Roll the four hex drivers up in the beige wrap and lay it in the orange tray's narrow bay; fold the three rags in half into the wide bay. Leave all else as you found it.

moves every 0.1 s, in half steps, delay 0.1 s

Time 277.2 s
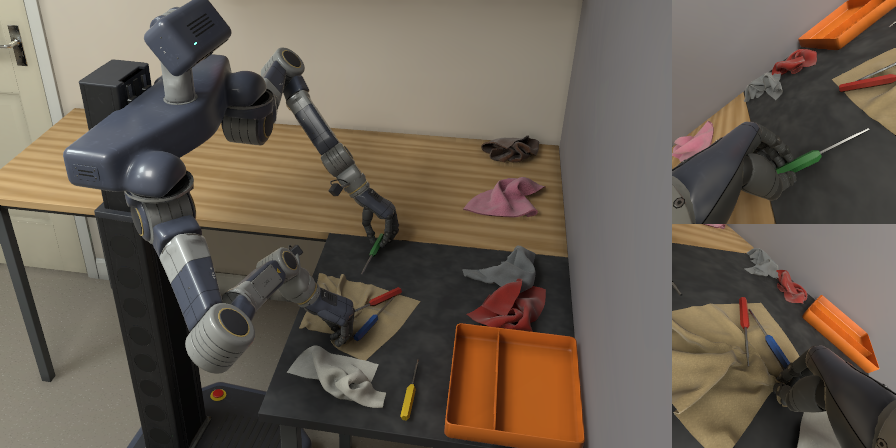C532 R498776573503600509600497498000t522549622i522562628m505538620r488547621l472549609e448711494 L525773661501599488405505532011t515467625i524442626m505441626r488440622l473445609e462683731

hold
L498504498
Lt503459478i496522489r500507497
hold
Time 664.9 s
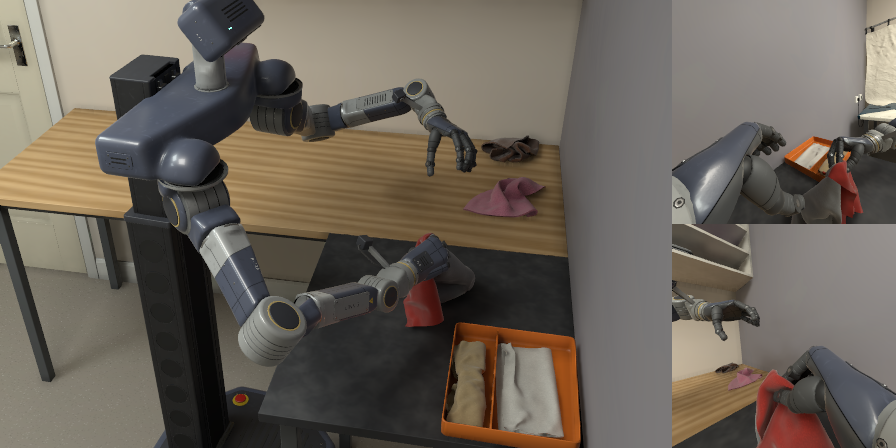C532 R549736597518551584584447514000t515540626i522551626m505550626r488547622l472549610e470707494 L561709638489571431432545557075t515498624i521408626m504409625r488408621l472407608e484714715

R493464487481504517500 L500544506498494524500
R493464489481504517500 L500544504498494522500
R495464492481506517500 L500542502498494520500
R494466494481506515500 L498538500499494518500
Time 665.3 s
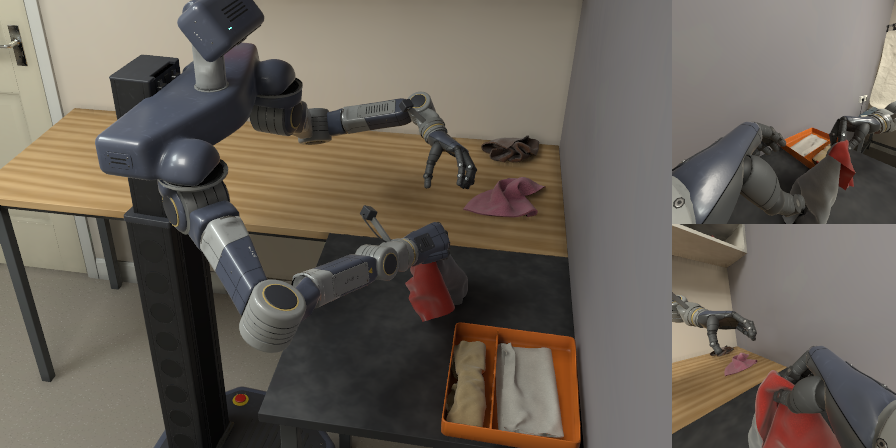C532 R548728595513565575590461518000t515540625i522551626m505550626r488547622l472549610e471695490 L561719640480567429422533553075t515498624i521408626m504409625r488408621l472407608e482716714

R494468494481504513500 L498534500499494518500
R494468494483506511500 L498530500499496516500e500500500
R494470494483506509500 L498530498497496514500
R492470495483506507500 L498528496497494514500
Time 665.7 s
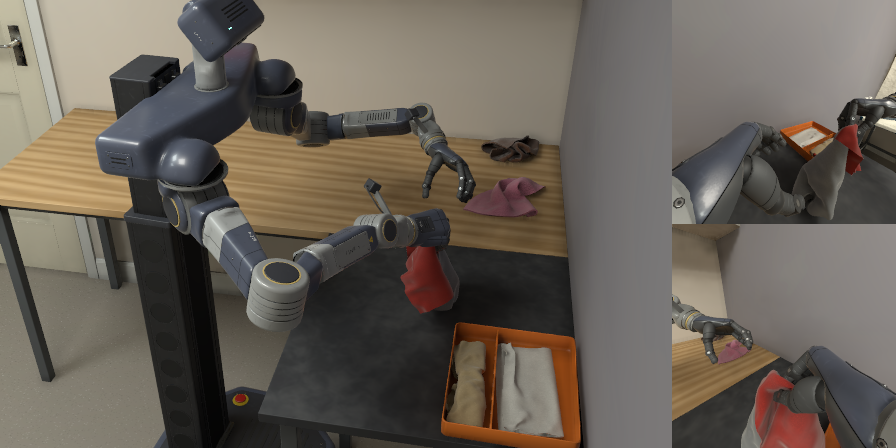C532 R547722593510576564594472518000t515540625i522551626m505550626r488547622l472549610e474684490 L561727640474563427416523550075t515498624i521408626m504409625r488408621l472407608e481718713

R494470496481508509500 L496526494497494514500
R494470496481510509500 L495526492497496514500
R494470496481510507500 L495526492497496512500
R494472496481512509500 L495524490497494512500
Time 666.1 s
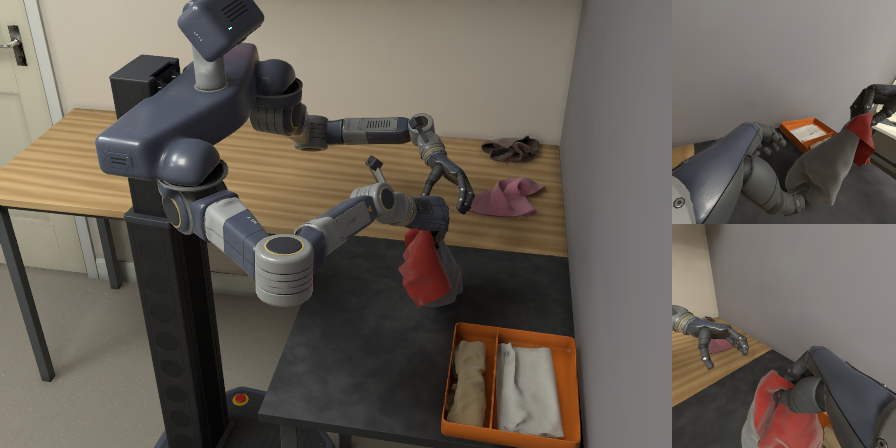C532 R546716591509585552597481515000t515540625i522551626m505550626r488547622l472549610e477673492 L561733638470558424412515546075t515498624i521408626m504409625r488408621l472407608e480720712

R494470498481512509500 L495524488497494512500e498504498
R494472498481512507500 L493524485497494512500
R496472498481512507500 L493522483497494510500
R496472498479512506500 L491520481495496510500
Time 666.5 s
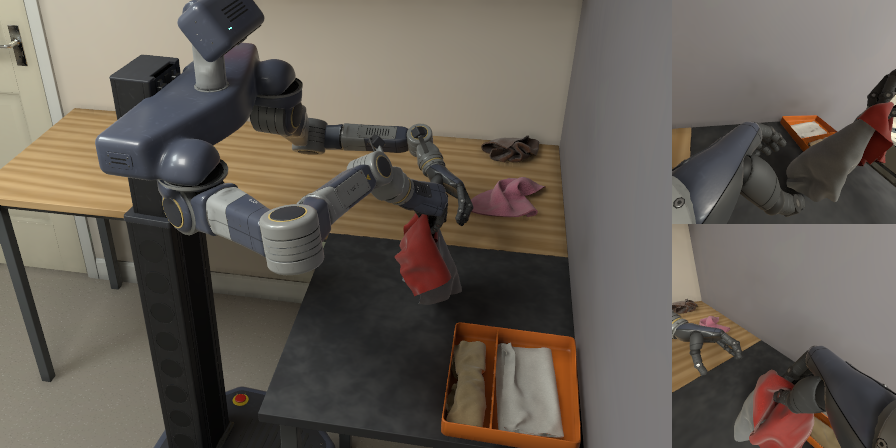C532 R546710590508592539599488508000t515540625i522551626m505550626r488547622l472549610e481662496 L560738635469553421409508541075t515498624i521408626m504409625r488408621l472407608e479722711

R494472498479514506500e520462534 L493518481495496510500
R494474498479514506500e524480532 L491518481495494508500
R496476500481512507500e526492530 L491516481496494506500
R496486500488508503500e517498517 L495508488498496504500
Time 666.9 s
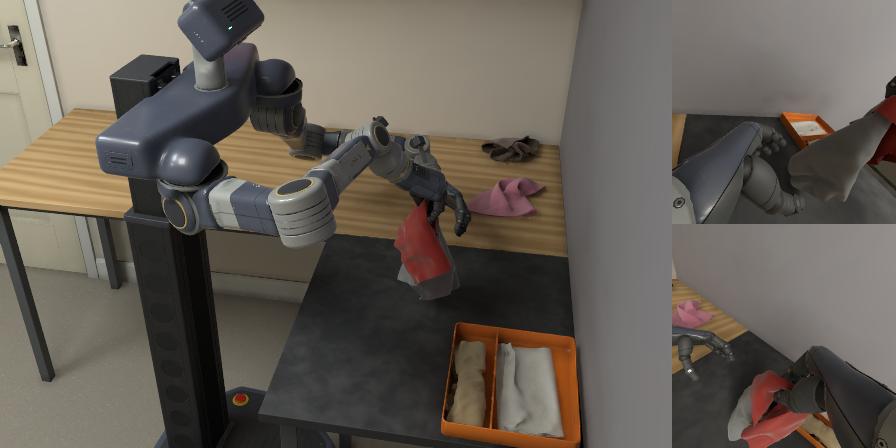C532 R545705590506597524600494500000t515540625i522552626m505550626r488547622l472549610e485654503 L559743631469548418407504537075t515498624i521408626m504409625r488408621l472407608e478725709

hold
hold
hold
hold
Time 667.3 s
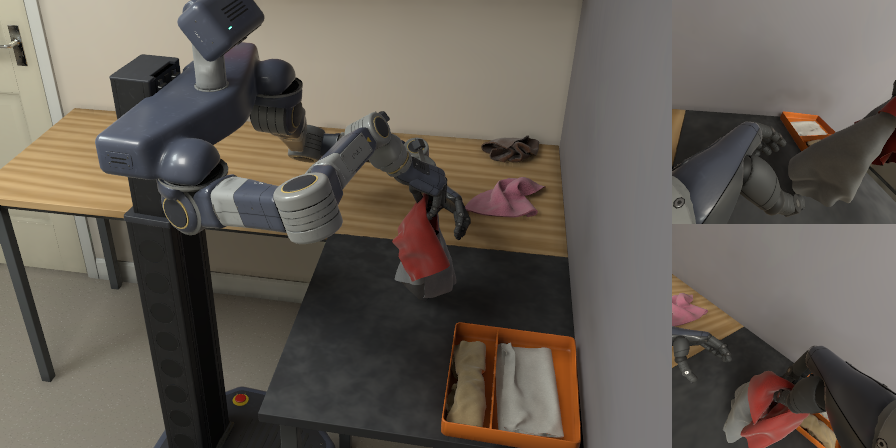C532 R545704589506598520600495497000t515540625i522552626m505549626r488547622l472549610e487653506 L559743630469547417407503536075t515498624i521408626m504409625r488408621l472407608e477726708

hold
hold
L498496500
hold
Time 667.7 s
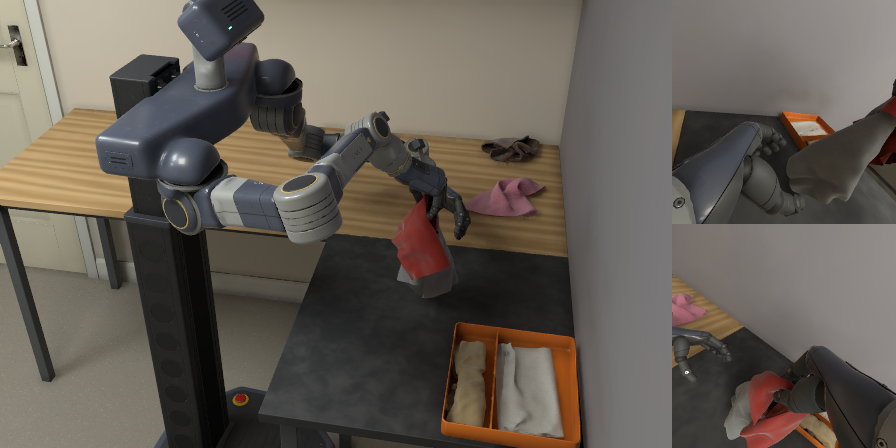C532 R545704590506598520600495497000t515540625i522552626m505549626r488547622l472549610e487653506 L559743630469547417407503536075t515498624i521408626m504409625r488408621l472407608e477726708

hold
hold
hold
hold
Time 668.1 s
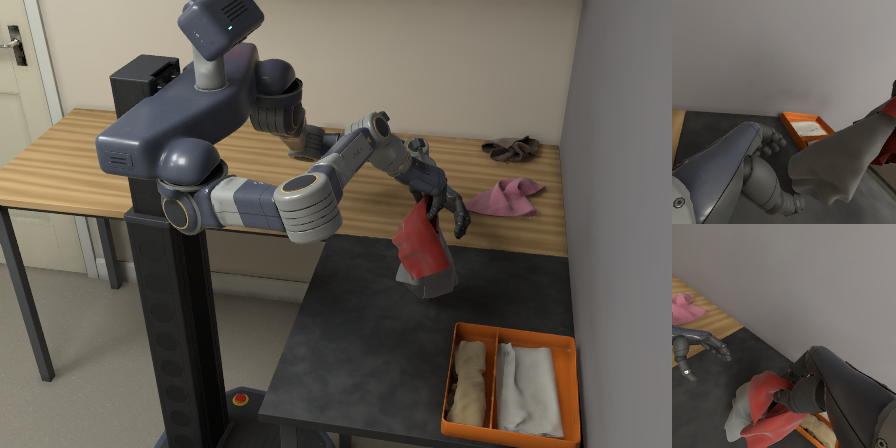C532 R545704590506598520600495497000t515540625i522552626m505549626r488547622l472549610e487653506 L559743630469547417407503536075t515498624i521408626m504409625r488408621l472407608e477726708

hold
hold
L493494485498500500500t500506500i500495499m500494500r500494500l500495498
L488490471496498502500t500512499i500488499m500487500r500488500l500492496
L485488463496498502500r500489500l500492496
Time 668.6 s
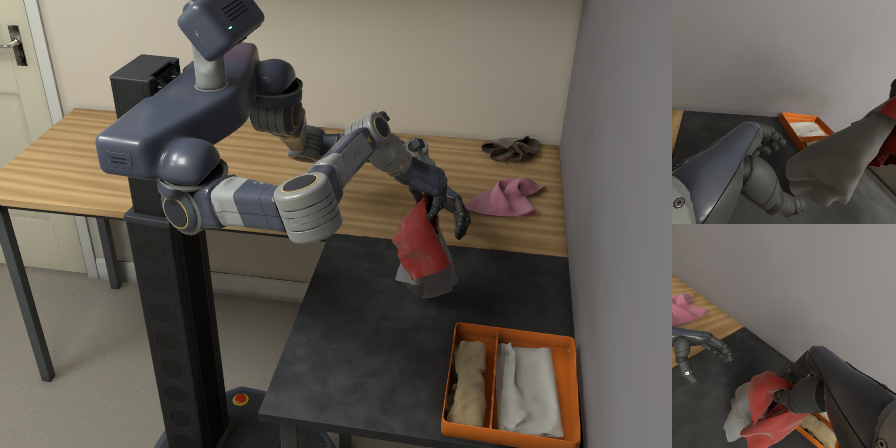C532 R545704590506598520600495497000t515540625i522552626m505549626r488547622l472549610e487653506 L558743629469546417407503536078t515500624i521407626m504407625r488406622l472406607e477726708

L485486463496498502500l500494497
L487488465496498502500e500504498
L486490467496498502500e502502498
L487490465496498502500e502502496
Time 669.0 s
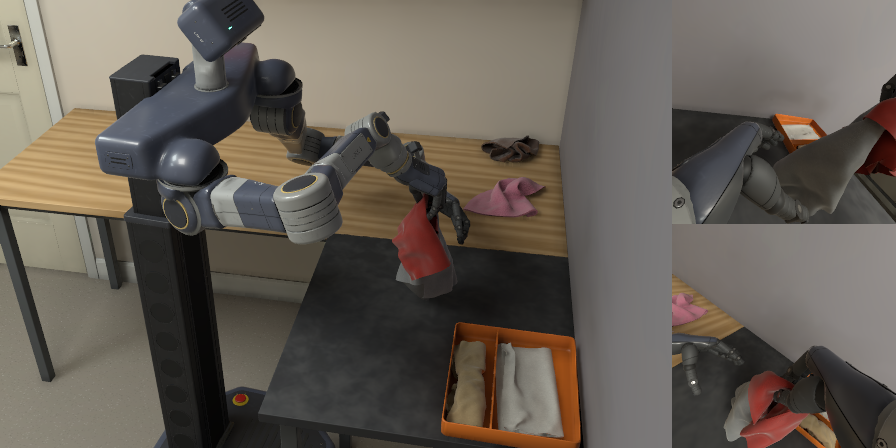C532 R545704589506598520600495497000t515540625i522552626m505549626r488547622l472549610e487653506 L555740621470543415406503535096t515510623i521396625m504396625r488396622l472397603e476727707

L487492465e504504494
L487494465498498500500e506504496
L487494463
L487494463
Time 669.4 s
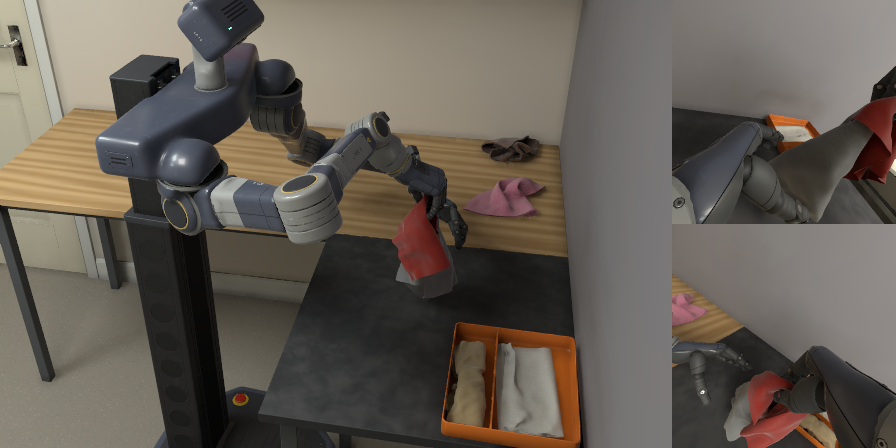C532 R545704589506598520600495497000t515540625i522552626m505549626r488547622l472549610e487653506 L553738613470541414406502533096t515510623i521396625m504396625r488396622l472397603e477728706

L487494465
L487496465
L487496463
L487498463
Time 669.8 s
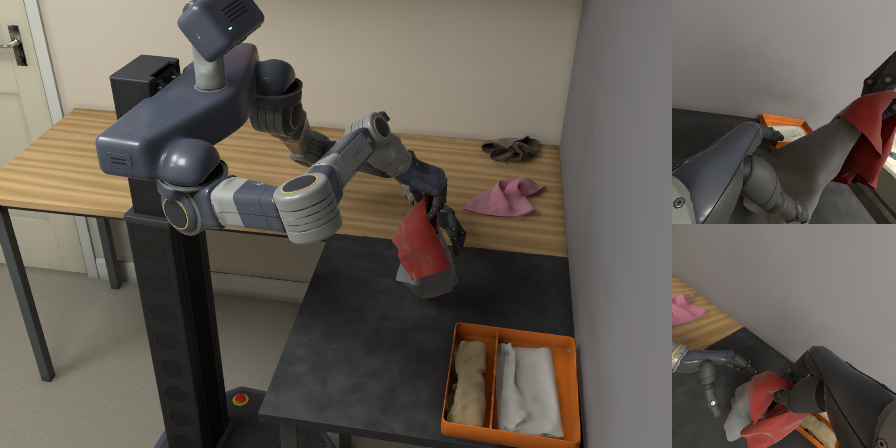C532 R545704589506598520600495497000t515540625i522552626m505549626r488547622l472549610e487653506 L551738605470541414406503533096t515510623i521396625m504396625r488396622l472397603e479728706

L487498465e518496497
L487498465e520494498
L488498467e518496495
L492498479e512498495
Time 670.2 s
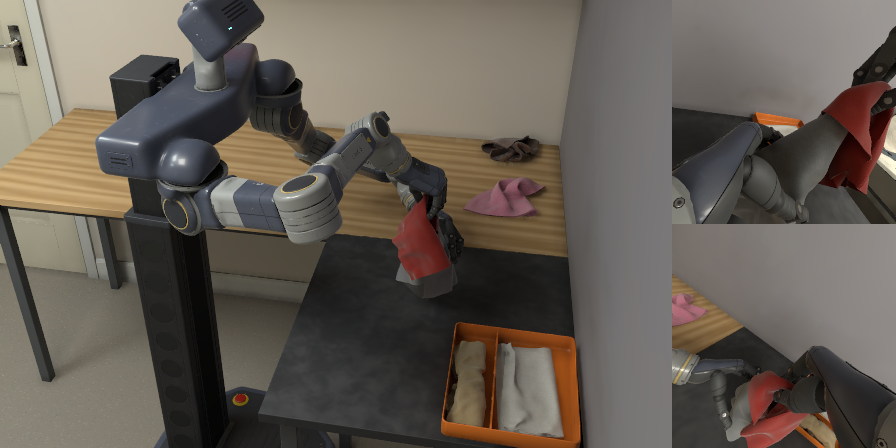C532 R545704589506598520600495497000t515540625i522552626m505549626r488547622l472549610e487653506 L548737597470541414406503533096t515510623i521396625m504396625r488396622l472397603e483728705

L495498492e506500498
Le502500498
L498498500
hold
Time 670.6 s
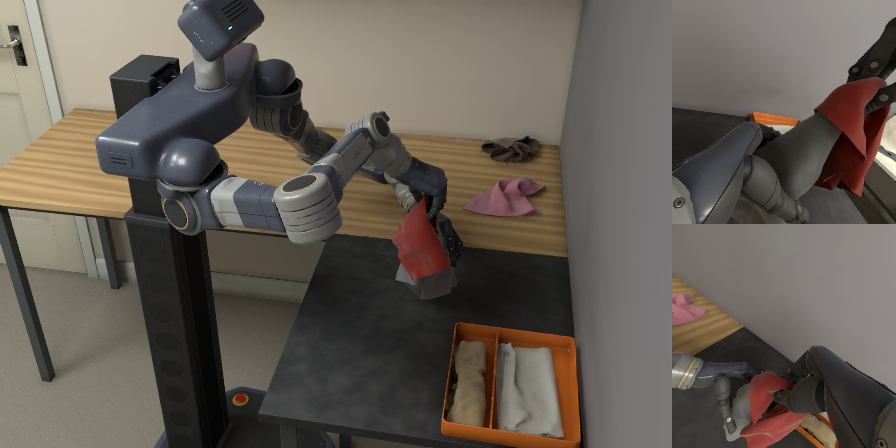C532 R545704589506598520600495497000t515540625i522552626m505549626r488547622l472549610e487653506 L548737595471541414406503533096t515510623i521396625m504396625r488396622l472397603e484727704

Lt500497501i500502500m500502500r500502500l500501501
Lt500490501i500507501m500506500r500505500l500504502
Li500507500r500505500l500503502
Li500506500m500506500r500505500
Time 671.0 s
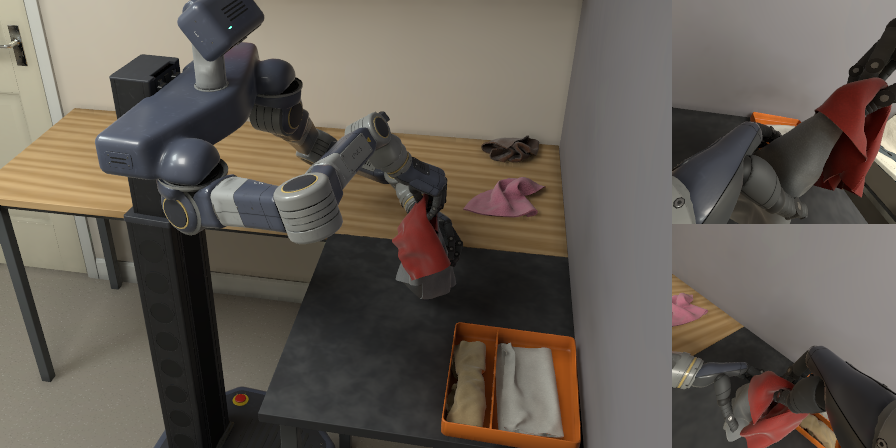C532 R545704589506598520600495497000t515540625i522552626m505549626r488547622l472549610e487653506 L548737595471541413406503533092t515506624i521399625m504398625r488398622l472399604e484727704

Lt500495500i500505500m500506500r500505500l500502501
Lt500494500i500506500m500505500r500505500l500504502
Lt500493500i500506500m500505500r500505500l500505502
Lt500494500i500505500m500505500r500505500l500505502
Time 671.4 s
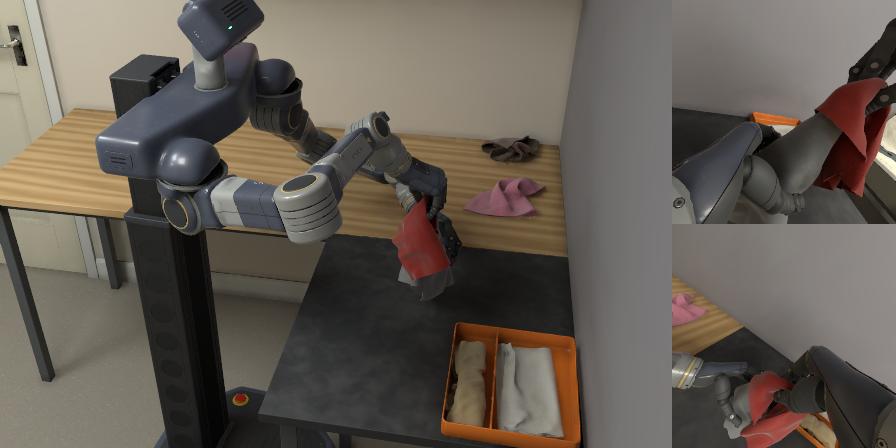C532 R545704589506598520600495497000t515540625i522552626m505549626r488547622l472549610e487653506 L548737595471541413406503533073t515496624i521409625m504406625r488405622l473404606e484727704

Lt500495500i500506500m500505500r500505500l500503501
Lt500495500i500506500m500505500r500505500l500507502
Lt500496500i500505500m500505500r500505500l500509501
Lt500496500i500505500m500505500r500505500
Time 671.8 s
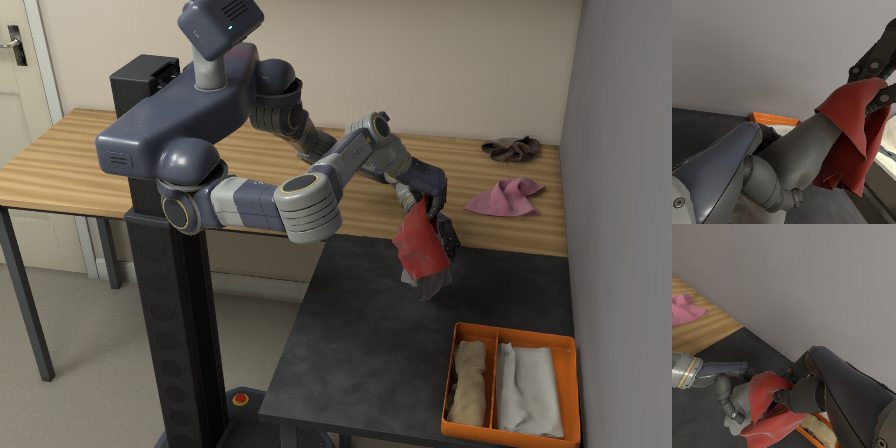C532 R545704589506598520600495497000t515540625i522552626m505549626r488547622l472549610e487653506 L548737595471541413406503533060t515489624i521416625m504413625r488412622l473411609e484727704

Lt500496500i500505500m500505500r500505500l500505500
Lt500496500i500505500m500505500r500505500l500505500
Lt500497500i501505500m500505500r500505500l500506500
Lt500496500i501505500m500505500r500505500l500505500
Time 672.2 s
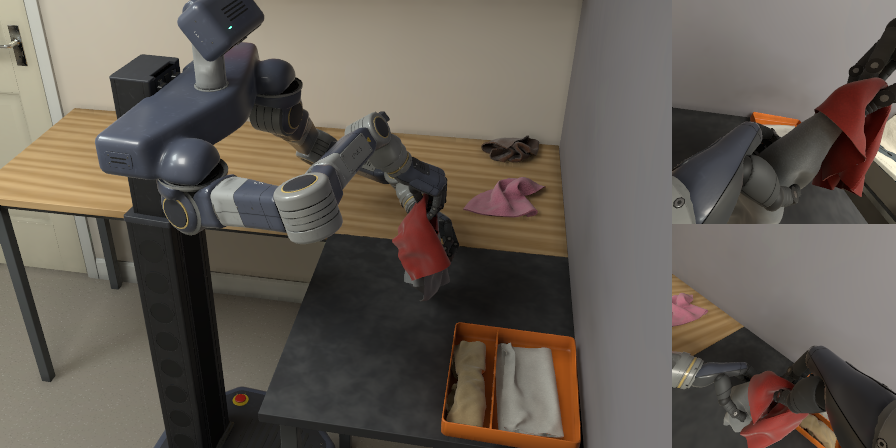C532 R545704589506598520600495497000t515540625i522552626m505549626r488547622l472549610e487653506 L548737595471541413406503533049t515485624i521422625m504419625r488418622l473420609e484727704

Li500505500m500505500r500505500l500505500
Lt500496500i500505500m500505500r500505500l500505500
Lt500496500i500505500m500505500r500505500l500505500
Lt500496500i500505500m500505500r500505500l500505500
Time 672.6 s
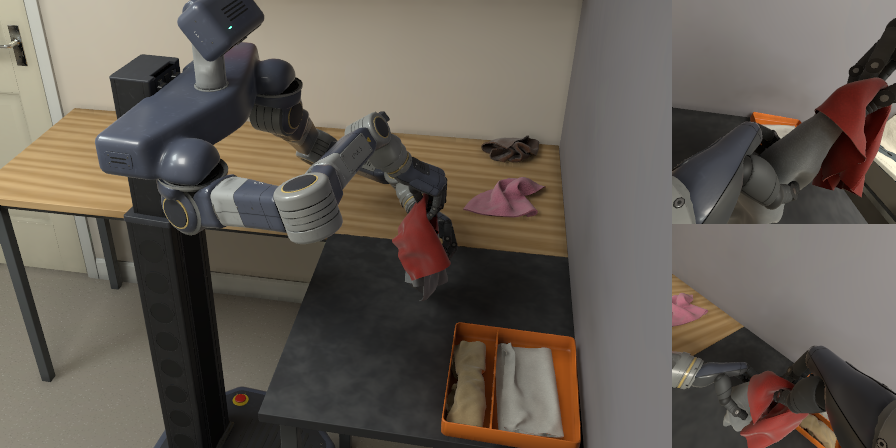C532 R545704589506598520600495497000t515540625i522552626m505549626r488547622l472549610e487653506 L548737595471541413406503533038t515481624i521429625m504426625r488425622l473427609e484727704

Lt500496500i500505500m500505500r500505500l500505500
Lt500496500i500505500m500505500r500505500l500505500
Lt500496500i500505500m500505500r500505500l500505500
Lt500496500i500505500m500505500r500505500l500505500
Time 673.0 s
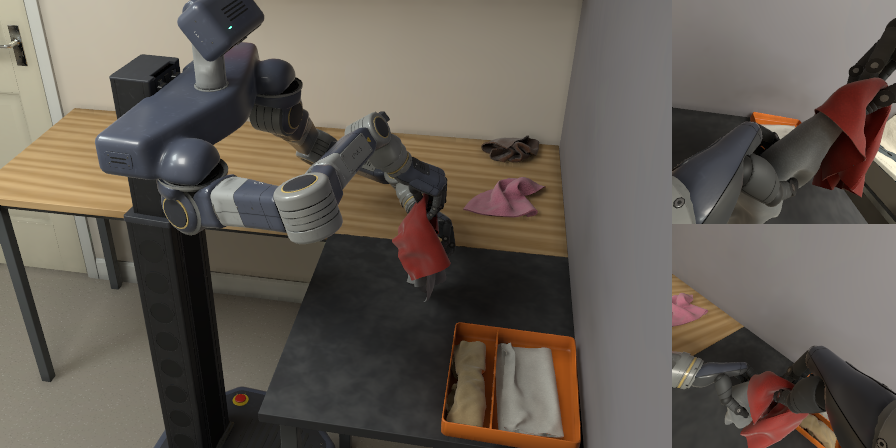C532 R545704589506598520600495497000t515540625i522552626m505549626r488547622l472549610e487653506 L548737595471541413406503533027t515476624i521435625m504432625r488431622l473433609e484727704

Lt500496500i500505500m500505500r500505500l500505500
Lt500496500i500505500m500505500r500505500l500505500
Lt500495500i500505500m500505500r500505500l500505500
Lt500495500i500505500m500505500r500505500l500505500
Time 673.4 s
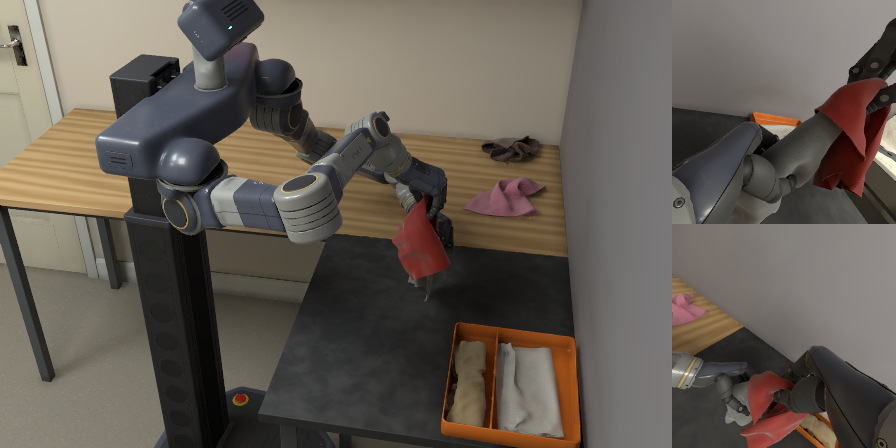C532 R545704589506598520600495497000t515540625i522552626m505549626r488547622l472549610e487653506 L548737595471541413406503533016t515471624i521441625m504439625r488438622l473439609e484727704

Lt500495500i500505500m500505500r500505500l500505500
Lt500495500i500506500m500505500r500505500l500505500
Lt500495500i500506500m500505500r500505500l500505500
Lt500495500i500506499m500505500r500505500l500505500
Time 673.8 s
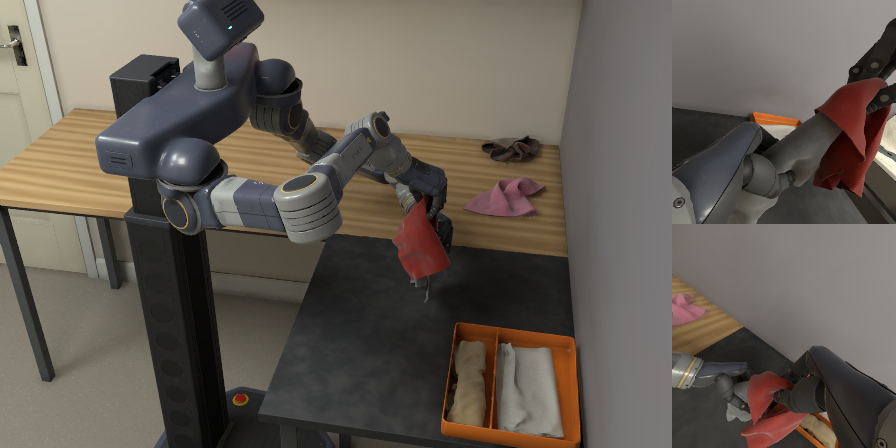C532 R545704589506598520600495497000t515540625i522552626m505549626r488547622l472549610e487653506 L548737595471541413406503533005t515466624i521447626m504444625r488443622l472445609e484727704

Lt500495500i500505498m500505500r500505500l500505500
Lt500494500m500505500r500505500
Lt500492500m500505500r500505500
Lt501490497i499505499m500502499
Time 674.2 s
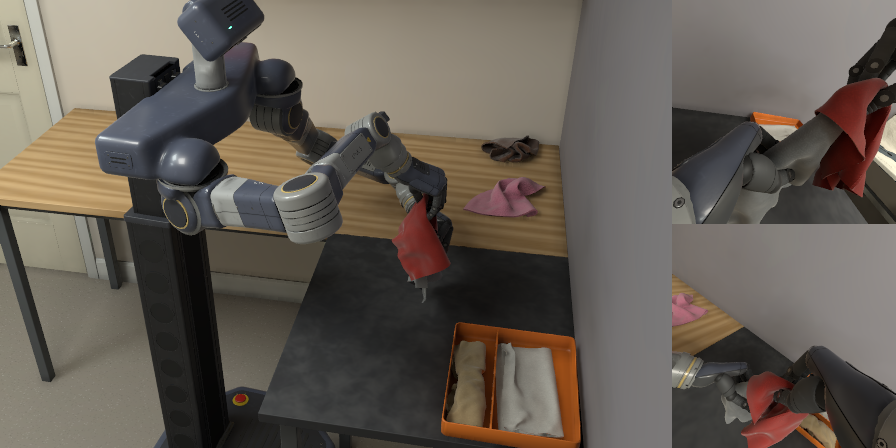C532 R545704589506598520600495497000t515540625i522552626m505549626r488547622l472549610e487653506 L548737595471541413406503533000t515463625i522450625m504449626r488449622l472451609e484727704

Lt502479492i498511496m500505497
Lt504470487i497517493m501508495
Lt504470486i498517492
Lm501508496
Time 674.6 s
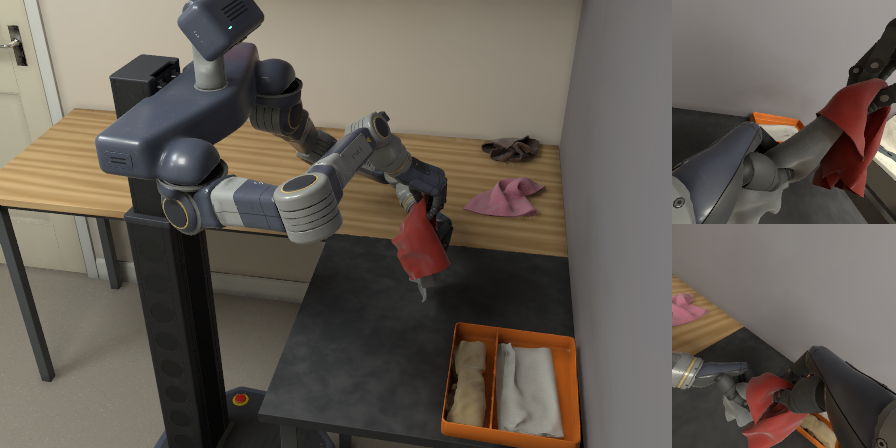C532 R545704589506598520600495497000t515540625i522552626m505549626r488547622l472549610e487653506 L548737595471541413406503533000t515462626i523451625m504451626r488453622l472451609e484727704

hold
Lt505471487
Lt505471487
hold
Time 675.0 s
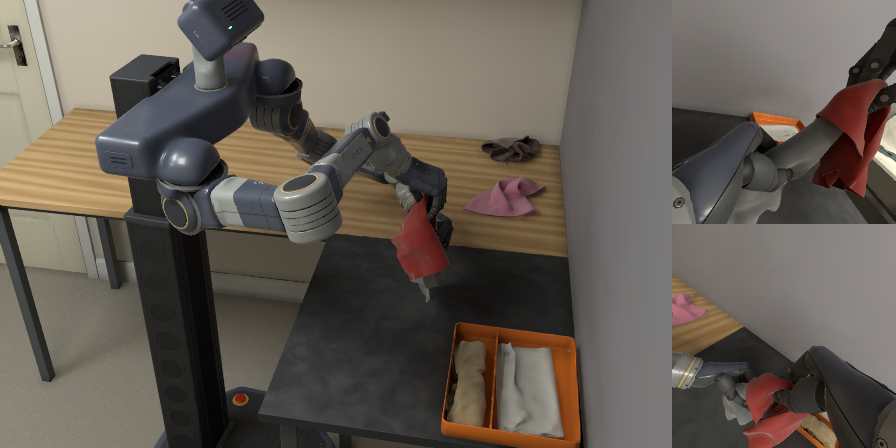C532 R545704589506598520600495497000t515540625i522552626m505549626r488547622l472549610e487653506 L548737595471541413406503533000t513461625i519449626m505451626r488453622l472451609e484727704

hold
hold
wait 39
R498498498 L498498502
R496502494500496500500 L501496510508506497500
